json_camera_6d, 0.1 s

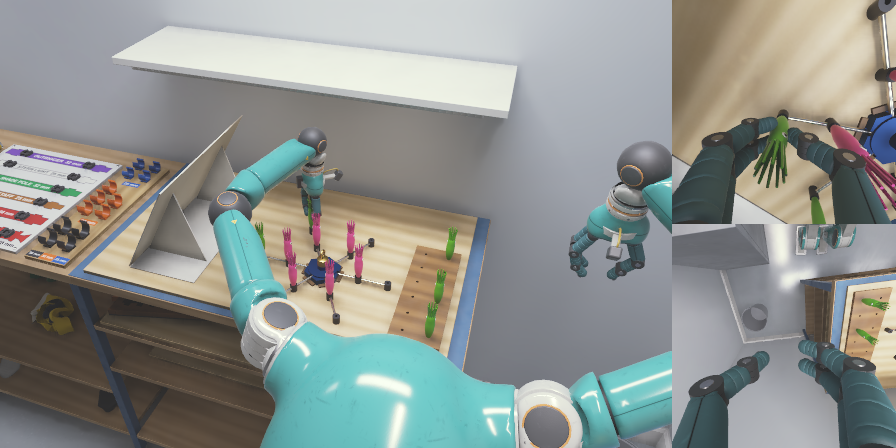R 461 78 966, 6 69 72, -92 -24 30, 31, tips 0 -25 145, 12 24 147, -12 23 147. L -64 -27 1512, -2 76 65, 30 63 -72, 9, tips 0 10 143, 12 -15 146, -12 -16 146. Base. Camera 975, 0 -80 -60
{"right": {"position": [0.461, 0.078, 0.966], "rotation": [-0.376, 0.680, -0.629, -0.925, -0.235, 0.299], "gripper": 0.031, "thumb": [0.000, -0.025, 0.145], "index": [0.012, 0.024, 0.147], "middle": [-0.012, 0.023, 0.147]}, "left": {"position": [-0.064, -0.027, 1.512], "rotation": [0.955, -0.177, 0.240, 0.297, 0.631, -0.717], "gripper": 0.009, "thumb": [0.000, 0.010, 0.143], "index": [0.012, -0.015, 0.146], "middle": [-0.012, -0.016, 0.146]}, "base": [0.000, 0.000, 0.000]}

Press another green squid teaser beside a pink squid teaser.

{"right": {"position": [0.460, 0.077, 0.968], "rotation": [-0.376, 0.679, -0.630, -0.925, -0.234, 0.300], "gripper": 0.031, "thumb": [0.000, -0.024, 0.146], "index": [0.012, 0.024, 0.147], "middle": [-0.012, 0.023, 0.147]}, "left": {"position": [-0.065, -0.026, 1.515], "rotation": [0.955, -0.175, 0.241, 0.297, 0.624, -0.723], "gripper": 0.000, "thumb": [0.000, -0.025, 0.119], "index": [0.012, 0.016, 0.129], "middle": [-0.012, 0.016, 0.129]}, "base": [0.000, 0.000, 0.000]}
